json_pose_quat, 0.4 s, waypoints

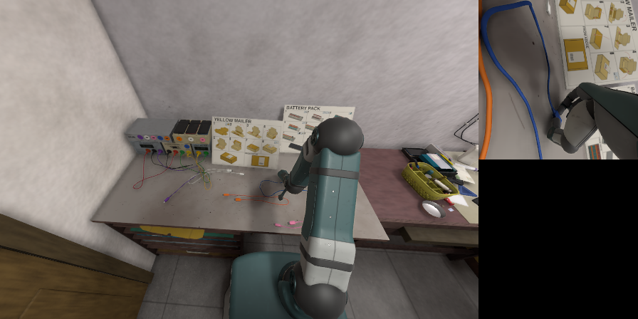R 558 -74 0, 25 -45 -86, 90 44 4, 2, tips 18 34 106, 18 58 108, 7 44 64. Base. Camera 19 176 757, 68 3 -74, 4 -100 0
{"arm": {"position": [0.558, -0.074, 0.000], "rotation": [0.235, 0.516, 0.814, -0.125], "gripper": 0.002, "thumb": [0.018, 0.034, 0.106], "index": [0.018, 0.058, 0.108], "middle": [0.007, 0.044, 0.064]}, "base": [0.000, 0.000, 0.000]}

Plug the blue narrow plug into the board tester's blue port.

{"arm": {"position": [0.560, -0.075, 0.002], "rotation": [0.375, 0.415, 0.814, -0.158], "gripper": 0.000, "thumb": [0.018, 0.037, 0.104], "index": [0.019, 0.054, 0.106], "middle": [0.007, 0.044, 0.066]}}
